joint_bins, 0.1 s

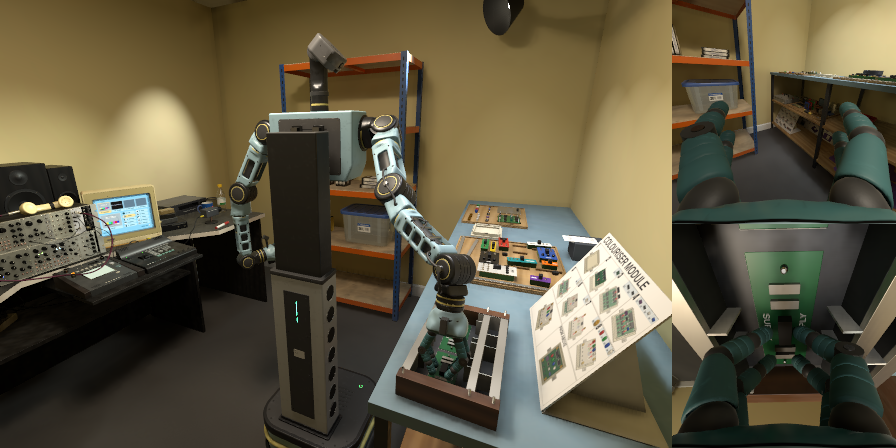R joints -49 15 111 33 31 -64 -35, -393 -527 882, -24 0 -97, -5 -100 1, 20, tips 18 -19 131, 19 17 131, -19 16 131, -19 -17 131. L joints -9 35 -79 39 48 95 88, 204 260 848, 83 -54 10, -55 -84 4, 112, tips 19 66 131, 19 -66 131, -19 -66 131, -19 66 131. Torso joints 879. Base. Camera -1056 -601 1401, 86 43 -28, 44 -90 -2

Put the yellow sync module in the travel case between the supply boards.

128 119 128 152 128 114 134 0 128 135 125 128 119 122 128 119 122 128 136 122 128 128 128 128 128 128 128 255 128 128 128 128 128 128 128 128 128 128 128 128 128 128 128 128
